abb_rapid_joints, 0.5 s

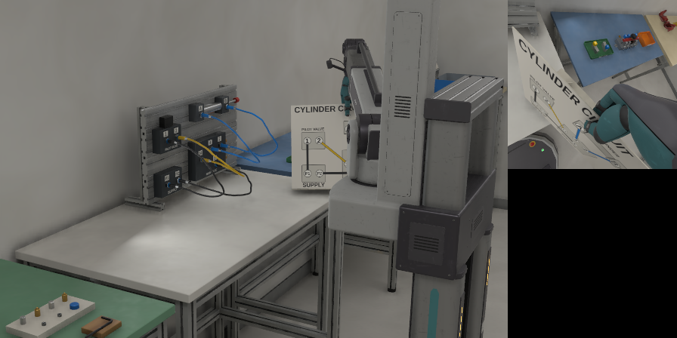R joints 62 106 139 0 -96 1, 345 -526 284, -21 41 -89, 40 -79 -46, 0, tips 15 43 122, 19 54 121, 3 52 122, -12 50 119, -27 63 107. Torso joints 697. Base. Camera -571 1953 809, 44 -85 -27, -89 -46 0
MoveAbsJ [62.0,105.6,138.8,-0.1,-96.0,1.0], vmax, fine, tool0;
g_MoveTo 0.0;
Set_thumb [15.5,42.6,121.7];
Set_index [19.1,54.1,120.7];
Set_middle [3.0,52.4,122.2];
Set_ring [-11.8,50.1,118.6];
Set_little [-27.2,63.2,107.3];
Set_torso [696.9];
Set_base [0.0,0.0,0.0];

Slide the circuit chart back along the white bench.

MoveAbsJ [60.7,106.2,115.5,2.0,-97.3,-13.1], vmax, fine, tool0;
Set_thumb [18.4,74.6,101.7];
Set_index [20.0,34.6,112.0];
Set_middle [4.7,42.7,116.7];
Set_ring [-12.2,49.1,118.1];
Set_little [-27.1,63.3,107.3];
